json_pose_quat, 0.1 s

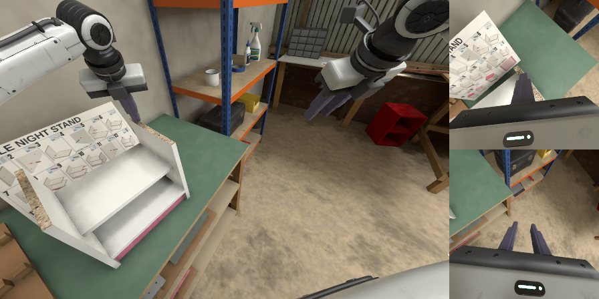R 456 -363 357, 47 -13 -87, -6 -99 12, 36. L 652 135 307, 37 5 -93, 14 -99 0, 0. Base. Head -15 43. Camera 144 -22 586, 71 -19 -68, -26 -97 0
{"right": {"position": [0.456, -0.363, 0.357], "rotation": [0.066, 0.968, -0.014, 0.243], "gripper": 0.036}, "left": {"position": [0.652, 0.135, 0.307], "rotation": [0.014, -0.980, -0.067, -0.189], "gripper": 0.000}, "base": [0.000, 0.000, 0.000], "head": [-0.260, 0.758]}

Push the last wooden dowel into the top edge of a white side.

{"right": {"position": [0.461, -0.363, 0.355], "rotation": [0.066, 0.968, -0.014, 0.241]}, "left": {"position": [0.653, 0.137, 0.298], "rotation": [0.015, -0.984, -0.066, -0.166]}}
